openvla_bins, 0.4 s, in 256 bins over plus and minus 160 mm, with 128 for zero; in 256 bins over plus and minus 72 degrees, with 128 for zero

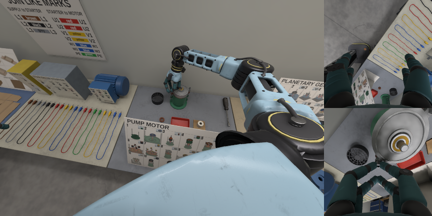R 54 -114 696, -17 67 72, 71 59 -39, 3, tips 18 -9 130, 19 10 130, -19 4 130, -19 -5 130. L -495 115 319, 0 54 84, -44 -76 49, 112, tips 19 66 131, 19 -66 131, -19 -66 131, -19 66 131. Base. Head -26 57. Camera 685, 0 -54 -84

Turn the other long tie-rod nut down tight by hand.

127 127 129 128 136 140 0 128 128 128 128 128 128 128 128 128 128 128 128 128 128 128 128 128 128 255 128 128 128 128 128 128 128 128 128 128 128 128 128 128 128 128 128
